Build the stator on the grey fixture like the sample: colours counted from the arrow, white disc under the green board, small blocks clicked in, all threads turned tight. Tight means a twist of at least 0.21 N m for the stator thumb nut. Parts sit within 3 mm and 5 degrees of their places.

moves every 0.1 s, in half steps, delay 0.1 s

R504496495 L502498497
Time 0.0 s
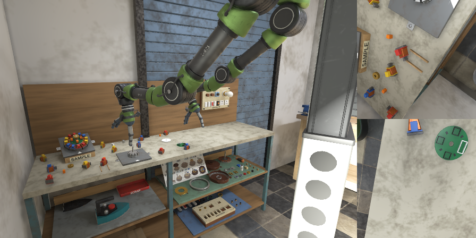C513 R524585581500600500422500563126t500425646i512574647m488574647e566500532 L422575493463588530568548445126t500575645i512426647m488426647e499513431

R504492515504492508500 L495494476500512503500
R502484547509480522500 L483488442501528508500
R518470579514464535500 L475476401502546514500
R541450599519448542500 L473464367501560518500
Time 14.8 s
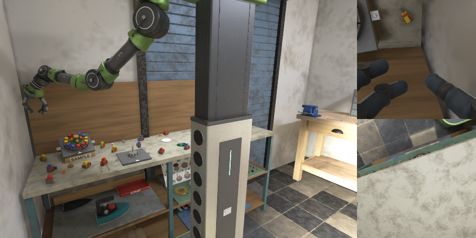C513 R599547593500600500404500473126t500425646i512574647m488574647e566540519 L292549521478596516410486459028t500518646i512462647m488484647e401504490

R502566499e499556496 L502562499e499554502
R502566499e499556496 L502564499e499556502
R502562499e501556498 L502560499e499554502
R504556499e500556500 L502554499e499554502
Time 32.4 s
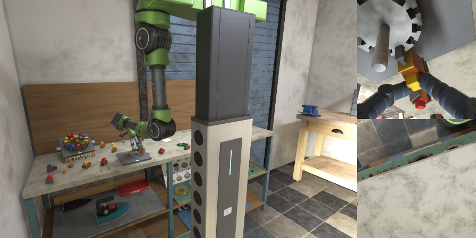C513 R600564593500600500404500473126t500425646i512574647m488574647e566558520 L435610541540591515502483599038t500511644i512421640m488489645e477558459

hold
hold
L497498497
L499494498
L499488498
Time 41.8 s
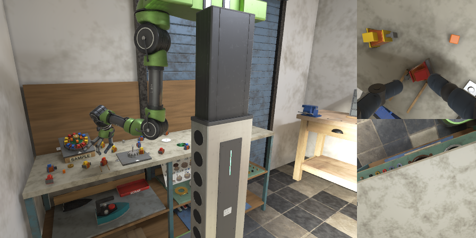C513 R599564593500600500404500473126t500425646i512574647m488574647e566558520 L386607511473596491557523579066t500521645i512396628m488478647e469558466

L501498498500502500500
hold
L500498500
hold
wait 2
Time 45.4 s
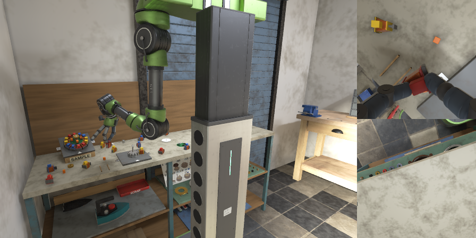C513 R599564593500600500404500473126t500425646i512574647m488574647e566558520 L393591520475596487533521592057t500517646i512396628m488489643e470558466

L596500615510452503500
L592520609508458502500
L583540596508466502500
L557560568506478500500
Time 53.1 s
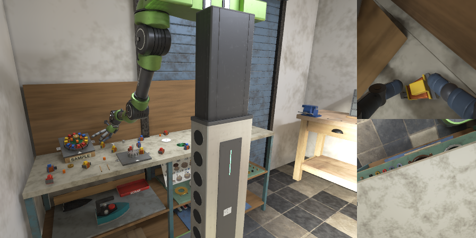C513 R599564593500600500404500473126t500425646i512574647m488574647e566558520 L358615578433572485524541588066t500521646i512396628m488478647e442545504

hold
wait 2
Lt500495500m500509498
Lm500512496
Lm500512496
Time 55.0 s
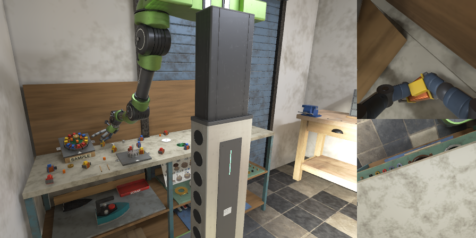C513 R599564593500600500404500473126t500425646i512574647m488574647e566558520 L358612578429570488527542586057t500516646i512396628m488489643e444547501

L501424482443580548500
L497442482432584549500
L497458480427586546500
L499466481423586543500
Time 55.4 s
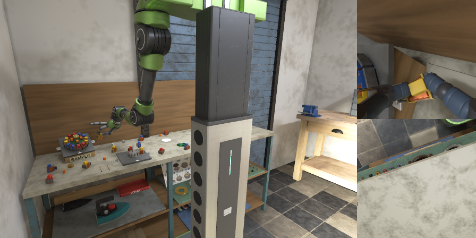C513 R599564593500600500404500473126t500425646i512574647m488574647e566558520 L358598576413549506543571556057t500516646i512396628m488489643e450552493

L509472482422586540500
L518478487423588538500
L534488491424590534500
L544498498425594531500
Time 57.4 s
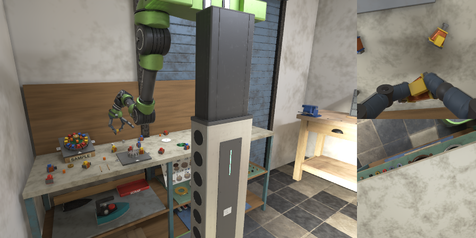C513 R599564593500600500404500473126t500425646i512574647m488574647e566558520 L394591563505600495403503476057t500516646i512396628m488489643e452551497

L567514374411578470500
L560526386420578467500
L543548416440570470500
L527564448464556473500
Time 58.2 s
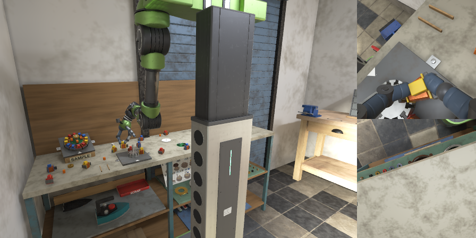C513 R599564593500600500404500473126t500425646i512574647m488574647e566558520 L408601535498573431412532536057t500516646i512396628m488489643e460555488

hold
hold
L504510493500506500500
L508522488498512499500
L508532488498512499500
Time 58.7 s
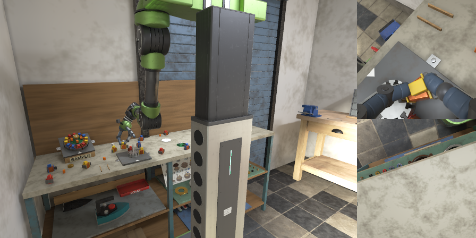C513 R599564593500600500404500473126t500425646i512574647m488574647e566558520 L409602535498573431413532537057t500516646i512396628m488489643e461555488

L505532491
L503526497
L500520500
L500516500
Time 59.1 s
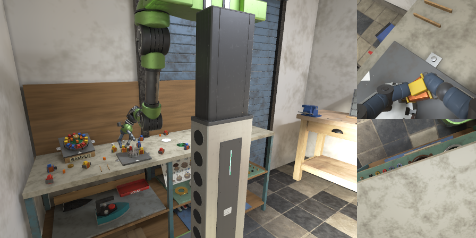C513 R599564593500600500404500473126t500425646i512574647m488574647e566558520 L409607534494572431415533541057t500516646i512396628m488489643e462556486

L501514498
hold
L501504498
hold
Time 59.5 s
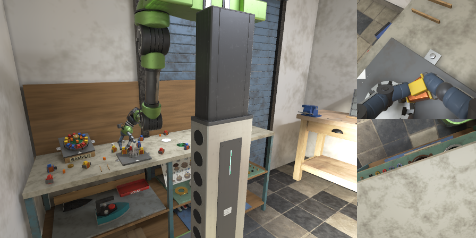C513 R599564593500600500404500473126t500425646i512574647m488574647e566558520 L409610534494572431415533541057t500516646i512396628m488489643e462555486

hold
hold
L501504498498500501500
L501510498498502501500
L500516500
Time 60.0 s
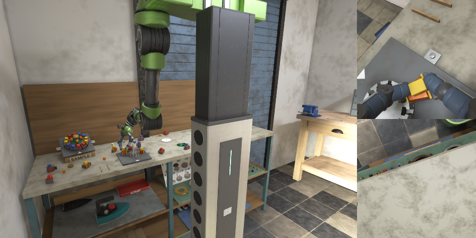C513 R599564593500600500404500473126t500425646i512574647m488574647e566558520 L409610534494572431415533541057t500516646i512396628m488489643e462555486

L500518500
hold
hold
L501502498
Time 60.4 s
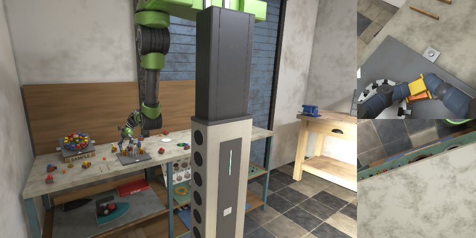C513 R599564593500600500404500473126t500425646i512574647m488574647e566558520 L409613534493571430415533541056t500516646i512396628m488488643e462555487

hold
hold
Lt500509500m500495499
Lt500508499
Lm500495499
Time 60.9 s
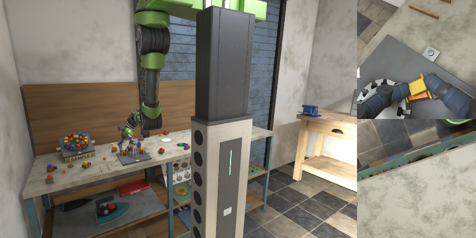C513 R599564593500600500404500473126t500425646i512574647m488574647e566558520 L409613534493571430415533542060t500518646i512396628m488487643e462555487

Lt500504499m500495498
Lt500500501m500494499
Lt500498501m500492502
Lm500498502
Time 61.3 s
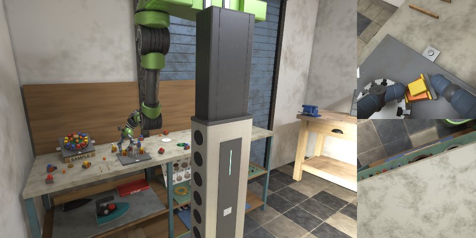C513 R599564593500600500404500473126t500425646i512574647m488574647e566558520 L409613534493571430415533542068t500524645i512396628m488481641e462555487

Lt500498500m500503502
Lm500505502
Lt500499500m500503502
Lm500499502
Lm500497502
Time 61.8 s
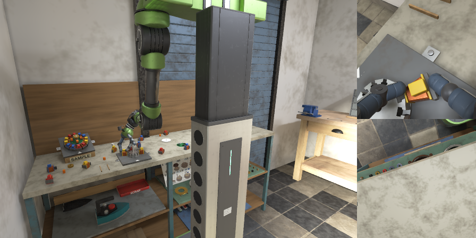C513 R599564593500600500404500473126t500425646i512574647m488574647e566558520 L409613534493571430415533541065t500521646i512396628m488481645e462555487

hold
Lm500498501
L499480498500498500500
L497448495502494499500
L482420482511480497500
L453406460524456494500
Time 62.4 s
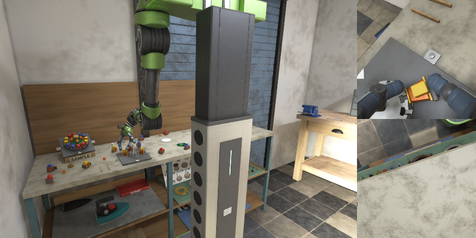C513 R599564593500600500404500473126t500425646i512574647m488574647e566558520 L409609534495572431414533540066t500521646i512396628m488480646e462555487

L425416435538434496500
L403444416548416499500
L396470406553408505500
L394486403553404511500
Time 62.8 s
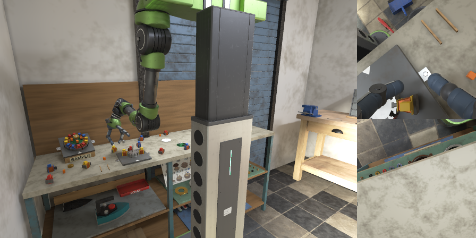C513 R599564593500600500404500473126t500425646i512574647m488574647e566558520 L398597524519585451405528513066t500521646i512396628m488479646e458556483

L396494404552404521500
L396496404550402529500
L397506402542406535500
L397518402535412537500
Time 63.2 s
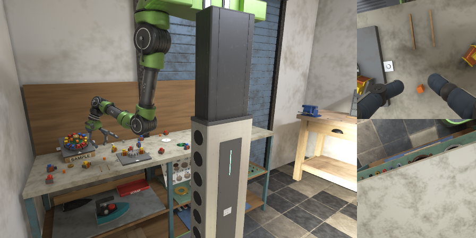C513 R599564593500600500404500473126t500425646i512574647m488574647e566558520 L380597510525597492408521467066t500521646i512396628m488479646e455556476

L415540418524430532500
L443560444514454523500
L469560470506476514500
L489542488
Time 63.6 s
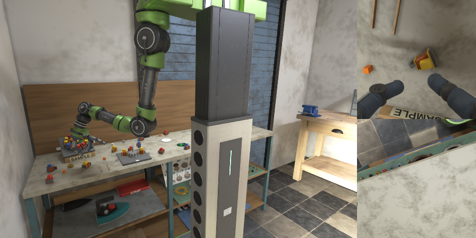C513 R599564593500600500404500473126t500425646i512574647m488574647e566558520 L367603498508599512424514437066t500521646i512396628m488479646e455557471

hold
hold
hold
hold
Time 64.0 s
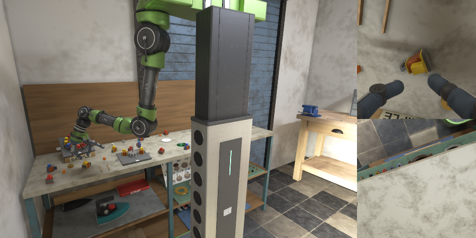C513 R599564593500600500404500473126t500425646i512574647m488574647e566558520 L366607497506599513425513435066t500521646i512396628m488479646e456557471

L502520501
L502540501500498500500
L504552501
L502550501
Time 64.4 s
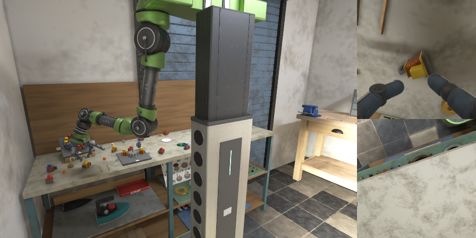C513 R599564593500600500404500473126t500425646i512574647m488574647e566558520 L366611498506599513425513435066t500521646i512396628m488479646e456557471

L502534501
hold
hold
hold
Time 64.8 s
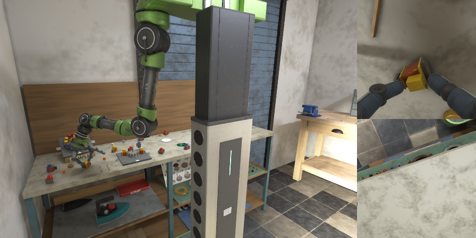C513 R599564593500600500404500473126t500425646i512574647m488574647e566558520 L366617498506599513426513434066t500521646i512396628m488479646e456557471

hold
Lt500495500m500509498
Lm500512496
Lm500512496
Lm500511495
Lt500497499m500511495
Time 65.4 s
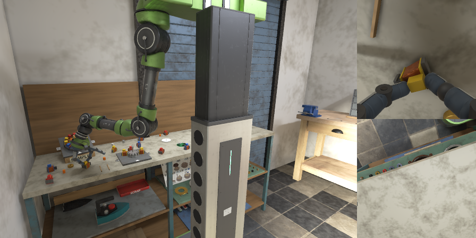C513 R599564593500600500404500473126t500425646i512574647m488574647e566558520 L366617498506599513426513434059t500517646i512396628m488487644e456557471

Lt500495498m500511495
Lt500492497m500511495
Lt500490496m500511495
Lt500488495
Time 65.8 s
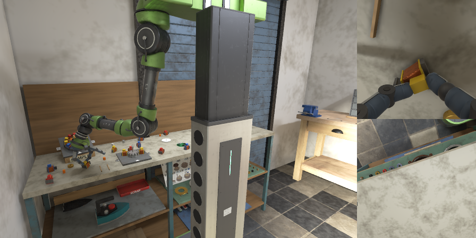C513 R599564593500600500404500473126t500425646i512574647m488574647e566558520 L366617498506599513426513434058t500518646i512396628m488491643e456557471

Lt500486495
hold
hold
L502464499
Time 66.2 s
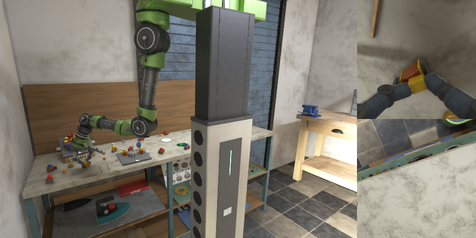C513 R599564593500600500404500473126t500425646i512574647m488574647e566558520 L366617498506599513426513434056t500516645i512396628m488489643e456557471

L502426499500504500500
L509386505498514501500
L523368513498526501500
L555380532495540503500
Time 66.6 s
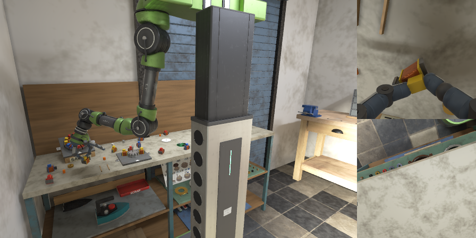C513 R599564593500600500404500473126t500425646i512574647m488574647e566558520 L366608498506599512424512436056t500516645i512396628m488489643e457557471

L589406552495548503500
L616444568495554505500
L632472577495558505500
L639490581495558505500
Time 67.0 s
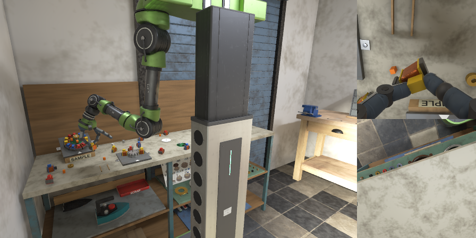C513 R599564593500600500404500473126t500425646i512574647m488574647e566558520 L378591505506600508410509456056t500515645i512396628m488489643e463558469

L639500583495556503500
L631520579497550503500
L619540571499540504500
L586562549499526502500
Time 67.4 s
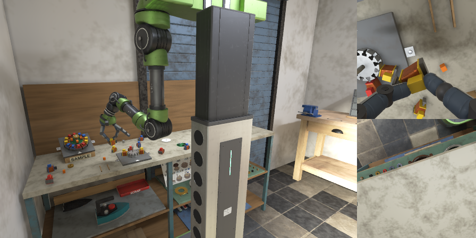C513 R599564593500600500404500473126t500425646i512574647m488574647e566558520 L400590519505600502401505486056t500515645i512396628m488489643e474558462

L550574529
L522558510
L510534503502502499500
hold
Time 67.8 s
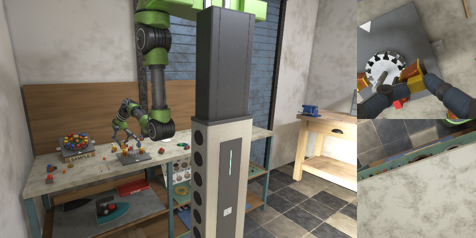C513 R599564593500600500404500473126t500425646i512574647m488574647e566558520 L411601525504600501400504497056t500515645i512396628m488488643e477558457

hold
hold
hold
L502512501499500504500
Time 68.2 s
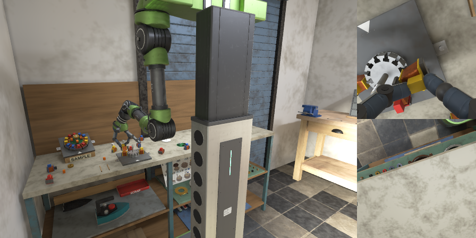C513 R599564593500600500404500473126t500425646i512574647m488574647e566558520 L412602526504600502400504498056t500515645i512396628m488488643e478558456

L502524501498500508500
L504532501
L502530499
L502524499499502502500
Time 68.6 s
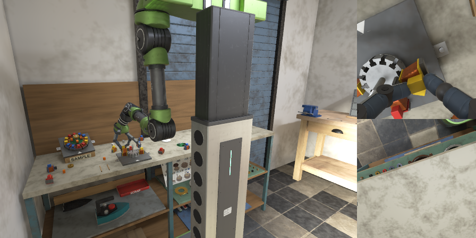C513 R599564593500600500404500473126t500425646i512574647m488574647e566558520 L412606526501600501400501498056t500515645i512396628m488488643e478557455

L501520498
L501516498
L501514498
L501510498
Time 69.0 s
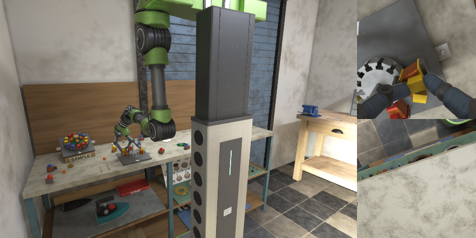C513 R599564593500600500404500473126t500425646i512574647m488574647e566558520 L412610526501600500400501499056t500515645i512396628m488489643e478557455

hold
hold
hold
L501504498
L501510498
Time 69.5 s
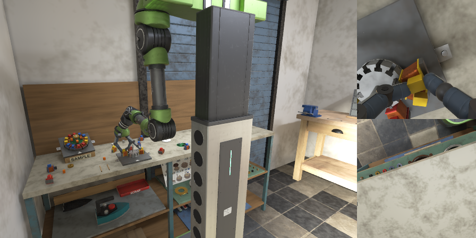C513 R599564593500600500404500473126t500425646i512574647m488574647e566558520 L412611526501600500400501499056t500515645i512396628m488488643e478557455

L501514496
L501516496
L501512496500498500500
hold
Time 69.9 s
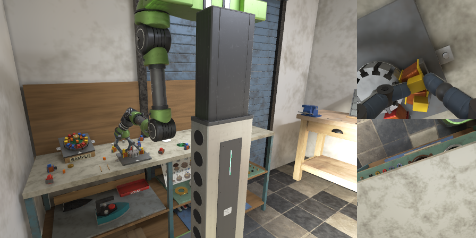C513 R599564593500600500404500473126t500425646i512574647m488574647e566558520 L412613526501600500400501499056t500515645i512396628m488488643e478557455

L501502498
hold
hold
Lt500506500m500495499
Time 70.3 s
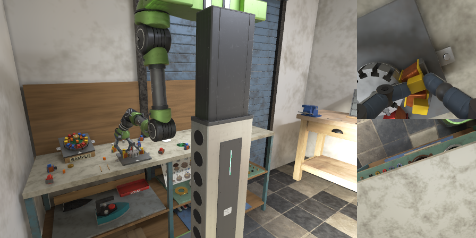C513 R599564593500600500404500473126t500425646i512574647m488574647e566558520 L412614526501600500400501498056t500515645i512396628m488488643e478557455

Lt500509500
Lt500508499m500495499
Lt500506499m500495498
Lt500500501m500492502
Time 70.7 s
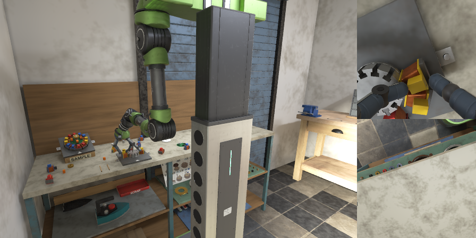C513 R599564593500600500404500473126t500425646i512574647m488574647e566558520 L412614526501600500400501498066t500523645i512396628m488484642e478557455

Lt500498501m500495503
Lt500497501m500500502
Lm500502502
Lm500505501
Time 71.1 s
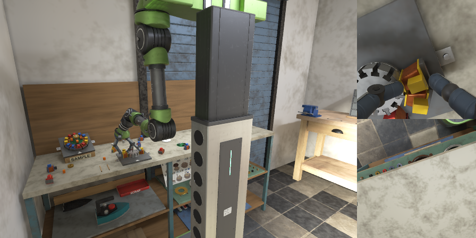C513 R599564593500600500404500473126t500425646i512574647m488574647e566558520 L412614526501600500400501498067t500522646i512396628m488480644e478557455

Lm500505501
Lm500505501
Lm500502502
Lm500498502
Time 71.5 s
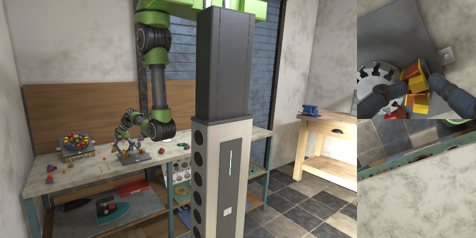C513 R599564593500600500404500473126t500425646i512574647m488574647e566558520 L412613526501600500400501498064t500521646i512396628m488484645e478557455

Lm500492503
L499486498m500488503
L497454497
L480424490m500489502
L450406479500498500500m500499499
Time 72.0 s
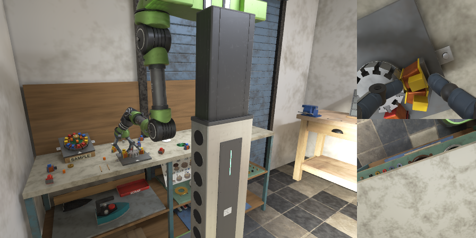C513 R599564593500600500404500473126t500425646i512574647m488574647e566558520 L412611526501600500400501498068t500521646i512396628m488476648e478557455

L417418464501498498500m500504499
L387444451501496496500
L368472444504496495500m500504499
L357488441504496495500
